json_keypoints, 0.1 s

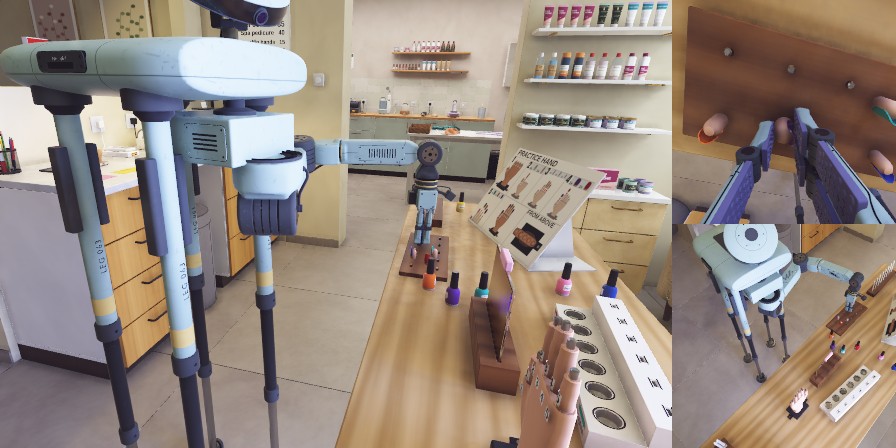R 430 472 40, 0 0 -100, 40 -92 0, 18. Base. Camera 655 -613 451, -40 86 -33, 90 43 2
{"arm": {"points": [429.9, 472.7, 160.1, 422.5, 489.7, 40.1, 437.6, 454.9, 40.2]}, "base": [0.0, 0.0, 0.000]}

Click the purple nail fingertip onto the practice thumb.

{"arm": {"points": [429.9, 472.8, 170.1, 426.0, 481.4, 50.1, 434.0, 463.1, 50.2]}}
